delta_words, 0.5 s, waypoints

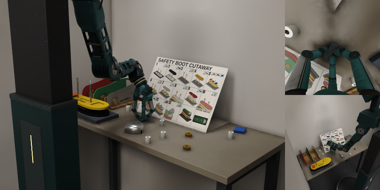R 4 585 1700, 0 100 0, -82 0 57, 16, tips 0 -23 154, 11 6 151, -11 6 150. Base. Camera 662, 0 27 96, 100 0 0

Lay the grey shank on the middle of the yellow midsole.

R left 16 up 52 away 6 ccw 4 tipleft 1 close 15t500516493i491495495m508496495 B500500500
